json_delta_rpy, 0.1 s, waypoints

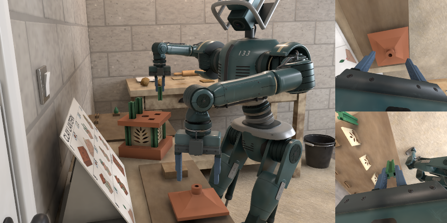R 172 -470 173, 1 -1 -100, -88 48 -2, 22. L 589 351 104, 1 0 -100, -68 73 -1, 84. Base. Camera 1089 965 479, -54 -81 -24, -83 56 -3

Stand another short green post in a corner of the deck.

{"right": {"position": {"x": 50.6, "y": 74.4, "z": 40.0}, "rotation": {"roll": 0.5, "pitch": 0.5, "yaw": -5.2}, "grip": 0.13}, "left": {"position": {"x": 0.2, "y": 0.1, "z": -0.4}}, "base": {"forward": -0.2, "left": -0.2, "turn_left": 0.0}}
